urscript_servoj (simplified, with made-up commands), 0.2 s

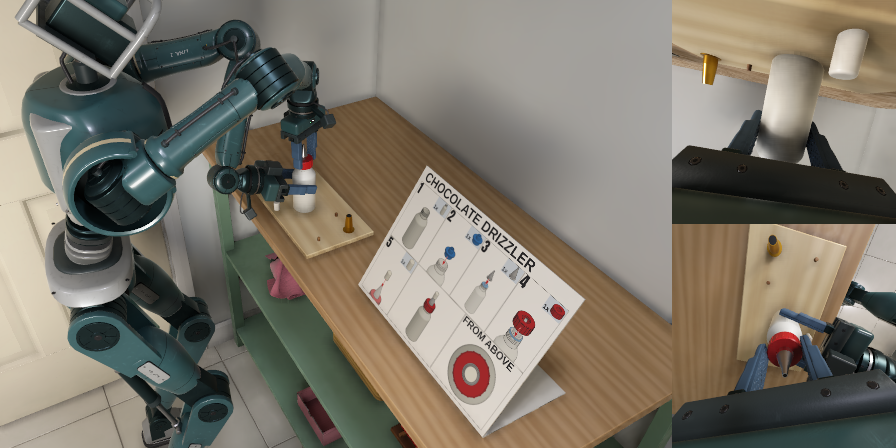R joints 121 -2 -126 83 -50 64 118, 450 33 154, 0 -2 -100, -80 -60 1, 42. L joints 106 -12 -144 119 -149 96 -23, 453 37 84, 95 6 -30, -6 100 1, 55. Torso joints 419. Base. Camera 103 -1169 965, 26 73 -63, 94 -33 0
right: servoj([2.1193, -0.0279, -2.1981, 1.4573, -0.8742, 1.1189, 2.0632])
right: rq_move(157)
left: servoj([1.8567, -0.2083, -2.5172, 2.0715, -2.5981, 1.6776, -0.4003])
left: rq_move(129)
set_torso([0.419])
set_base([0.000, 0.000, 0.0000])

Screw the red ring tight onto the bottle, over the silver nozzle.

right: servoj([2.1549, -0.0536, -2.2499, 1.4607, -0.8134, 1.0737, 2.3715])
right: rq_move(171)
left: servoj([1.8567, -0.2094, -2.5143, 2.0708, -2.5947, 1.6773, -0.4023])
left: rq_move(140)
